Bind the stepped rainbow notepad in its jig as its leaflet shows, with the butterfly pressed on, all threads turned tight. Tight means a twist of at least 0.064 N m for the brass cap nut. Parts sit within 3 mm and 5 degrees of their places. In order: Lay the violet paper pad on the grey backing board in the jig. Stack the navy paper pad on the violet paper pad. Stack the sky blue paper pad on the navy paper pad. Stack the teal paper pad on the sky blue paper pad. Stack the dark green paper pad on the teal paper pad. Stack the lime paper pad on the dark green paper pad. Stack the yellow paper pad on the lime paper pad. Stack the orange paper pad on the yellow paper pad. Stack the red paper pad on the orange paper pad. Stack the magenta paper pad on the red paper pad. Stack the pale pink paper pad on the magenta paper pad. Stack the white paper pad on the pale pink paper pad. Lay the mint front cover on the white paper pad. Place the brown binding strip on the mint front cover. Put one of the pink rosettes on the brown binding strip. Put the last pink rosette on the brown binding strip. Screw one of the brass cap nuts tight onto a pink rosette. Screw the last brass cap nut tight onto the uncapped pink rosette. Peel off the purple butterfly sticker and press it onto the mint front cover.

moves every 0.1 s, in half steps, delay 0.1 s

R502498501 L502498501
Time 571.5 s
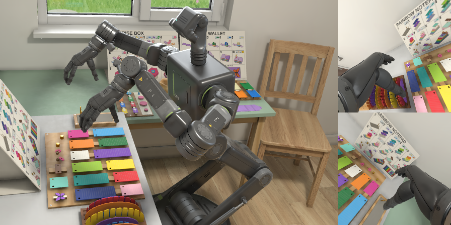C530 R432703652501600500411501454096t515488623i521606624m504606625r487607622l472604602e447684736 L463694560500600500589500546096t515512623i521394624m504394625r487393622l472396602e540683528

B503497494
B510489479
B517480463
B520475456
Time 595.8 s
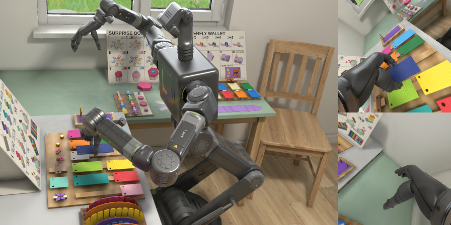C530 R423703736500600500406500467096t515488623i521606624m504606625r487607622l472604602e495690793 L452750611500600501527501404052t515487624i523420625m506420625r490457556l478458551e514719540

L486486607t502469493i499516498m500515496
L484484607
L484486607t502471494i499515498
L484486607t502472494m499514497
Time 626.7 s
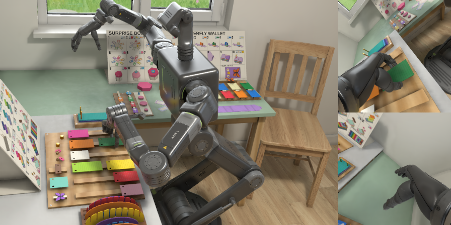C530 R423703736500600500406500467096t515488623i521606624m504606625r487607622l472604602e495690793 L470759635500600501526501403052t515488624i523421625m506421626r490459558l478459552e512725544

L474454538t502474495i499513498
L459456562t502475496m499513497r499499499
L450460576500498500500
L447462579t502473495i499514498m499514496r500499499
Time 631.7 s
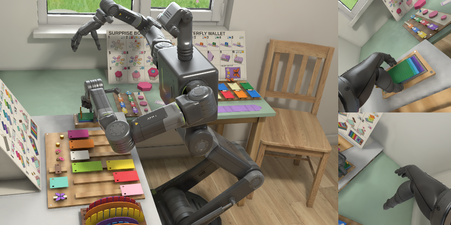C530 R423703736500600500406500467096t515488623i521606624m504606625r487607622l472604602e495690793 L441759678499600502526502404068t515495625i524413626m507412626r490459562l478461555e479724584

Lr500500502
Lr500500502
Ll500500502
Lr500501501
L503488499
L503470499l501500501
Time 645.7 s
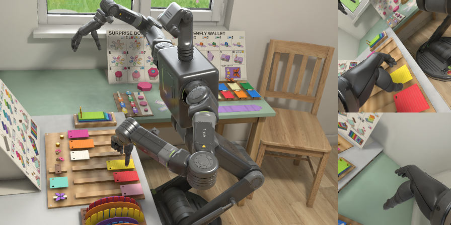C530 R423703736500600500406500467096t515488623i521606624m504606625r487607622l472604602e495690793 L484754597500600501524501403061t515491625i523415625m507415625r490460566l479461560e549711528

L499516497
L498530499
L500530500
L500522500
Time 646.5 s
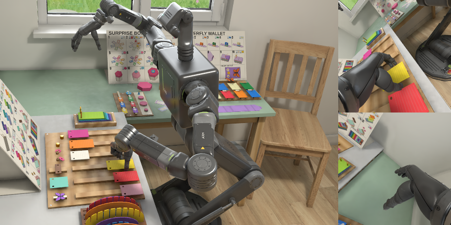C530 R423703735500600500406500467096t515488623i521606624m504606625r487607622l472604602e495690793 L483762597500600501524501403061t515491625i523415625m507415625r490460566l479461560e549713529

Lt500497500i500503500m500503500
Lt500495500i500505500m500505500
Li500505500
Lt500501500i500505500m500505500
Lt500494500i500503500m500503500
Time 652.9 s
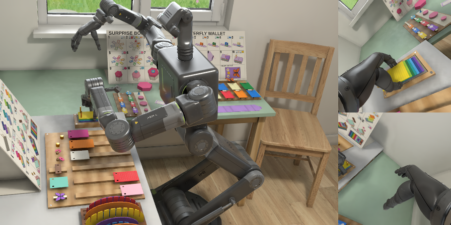C530 R423703736500600500406500467096t515488623i521606624m504606625r487607622l472604602e495690793 L441757678499600501527501404054t515489625i524420625m507419625r490457556l478458551e479723584

Lt500501500i500498500m500498500
Lt500502500i500498500m500498500
Lt500506500i500494500m500494500r500501501l500501501
Li500494500m500494500r500501502l500500503
Lt500503500i500496500m500496500r500502506l500501504
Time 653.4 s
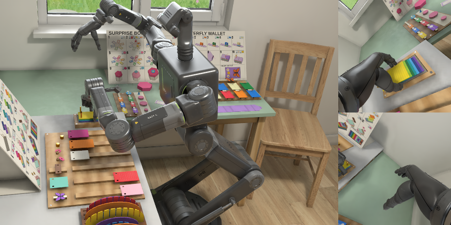C530 R423703736500600500406500467096t515488623i521606624m504606625r487607622l472604602e495690793 L441757678499600501527501404066t515494625i524413625m507413625r490458557l478459552e479723584

Lr500501504l501503504
Lr500502506l501502505
Lr500501505l500500503
Ll500499503
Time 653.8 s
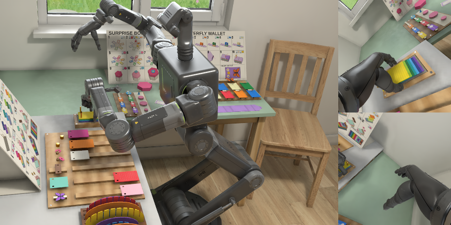C530 R423703736500600500406500467096t515488623i521606624m504606625r487607622l472604602e495690793 L441757678499600501527501404068t515495625i524412625m507412625r490460563l478461558e479723584

Ll500500502
Lr500500501
hold
L502488501l501500500
L502472501t500499500
L501452490
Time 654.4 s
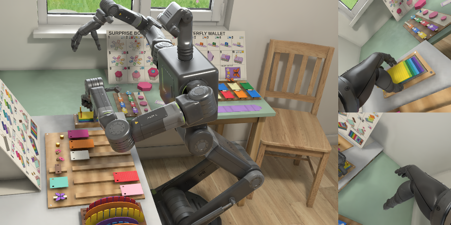C530 R423703736500600500406500467096t515488623i521606624m504606625r487607622l472604602e495690793 L441756678499600501527501404068t515495625i524412625m507412625r490460566l479461559e479721585

L501436473
L502444446i500501500m499501500
L502472416t501492500i499505500m499505500r500500499l500500499
L502498397t500499500i500502500m500502500r500500501l500501500e533498423
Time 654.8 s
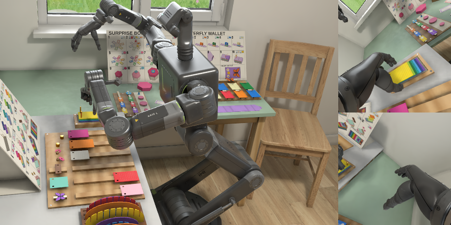C530 R423703736500600500406500467096t515488623i521606624m504606625r487607622l472604602e495690793 L441745670499600501527501404066t515494625i524413625m506412625r490460566l479461559e480717576

L502512392501502498500t501492500i499505500m500504500r500500499
L502520392t500502500i500499500m500499500r500500501l500500501
L502526397
L501526401
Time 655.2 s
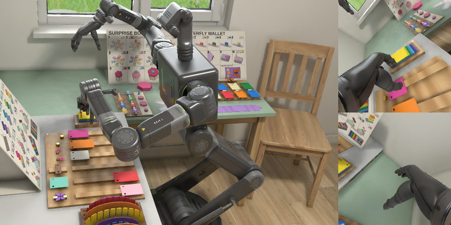C530 R423703735500600500406500467096t515488623i521606624m504606625r487607622l472604602e495690793 L441748648499600502526502403058t515489625i523416625m506416625r490460566l479461560e490720560

L501526405
L501520420
L501516441
L502508465
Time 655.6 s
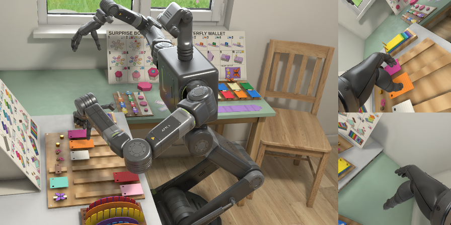C530 R423703735500600500406500467096t515488623i521606624m504606625r487607622l472604602e495690793 L441754630499600502526502403062t515491625i524415625m506414625r490460566l479461560e499722552

hold
hold
hold
L501514496
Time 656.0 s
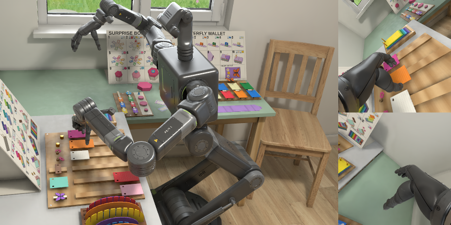C530 R423703736500600500406500467096t515488623i521606624m504606625r487607622l472604602e495690793 L441755627499600501526501403062t515491625i524415625m506414625r490460566l479461560e500722551

L501528496
L503530497
L503522499
L503516499500498500500
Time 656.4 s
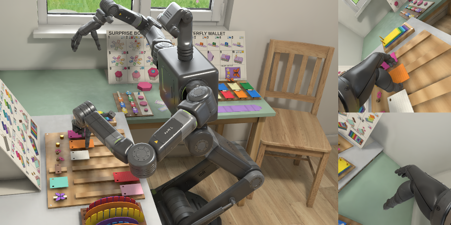C530 R423703736500600500406500467096t515488623i521606624m504606625r487607622l472604602e495690793 L441760627500600501526501403062t515491625i524415625m506414625r490460566l479461560e502724551

L503510499
L503506499500500500500
hold
hold
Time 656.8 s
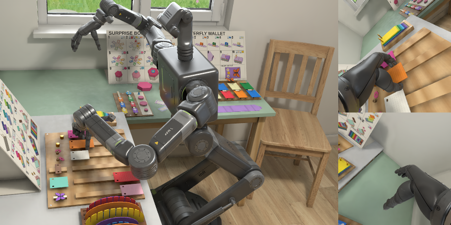C530 R423703736500600500406500467096t515488623i521606624m504606625r487607622l472604602e495690793 L441762626500600501526501404062t515491625i524415625m506414625r490460566l479461560e502725551

Lt500498500i500503500m500503500
Lt500496500i500505500m500505500
Li500505500m500505500
Lt500496500i500505500m500505500
Lt500499500i500501500m500501500
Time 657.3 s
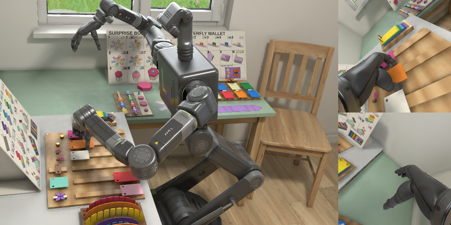C530 R423703736500600500406500467096t515488623i521606624m504606625r487607622l472604602e495690793 L441762627500600501526501404056t515490625i524419625m506419626r490460566l479461560e502725551

Lt501486499i500506500m500506499r500500498l500500498
Lt502473495i499512498m500511497r500500497
Lt502464491i499517497m500516495l501500497
Lt502466492r500500497
Lt502465491i498520497m499519495r500500497l501499497
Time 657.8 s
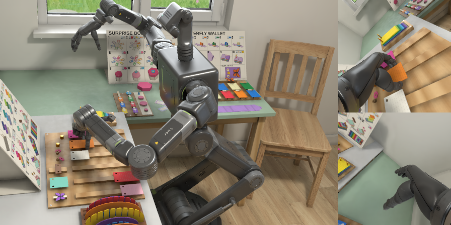C530 R423703736500600500406500467096t515488623i521606624m504606625r487607622l472604602e495690793 L441762627500600501526501404052t515487624i524420625m507420625r490460563l479461557e502725551

Lr500500497
Li498519497r500500497l500500498
Lt502466492i499518497m500517496r500500497l500500498
Lt502468492i499517497l500500498
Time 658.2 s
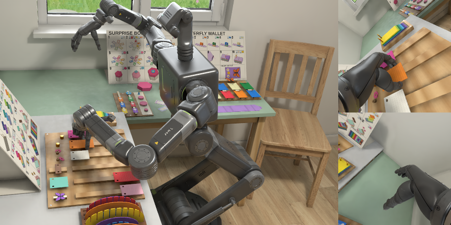C530 R423703736500600500406500467096t515488623i521606624m504606625r487607622l472604602e495690793 L441762627500600501526501404052t515487625i523420625m506420625r490460560l479460554e502725551

L501488498t502470493i499516497m500515496r500499498l500499498
L502472501t502472494i499515498m500514497r500499498l500499498
L502460518t502473495i499514498e482476504
L501454547t502474495i499513498m500513497r499499499l500499499
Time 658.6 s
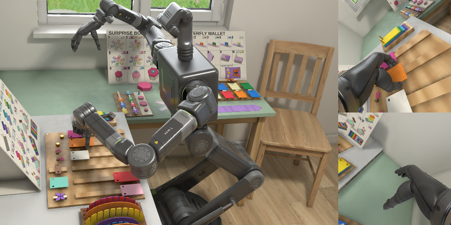C530 R423703735500600500406500467096t515488623i521606624m504606625r487607622l472604602e495690793 L441756629500600501526501404052t515487624i524420625m507420625r491459557l478459552e500723551

L502456573m499513497l500499499
L503460590r499499499
L502462596t502473495i499514498r500498499
L502462596t502471494i498515498m500515497
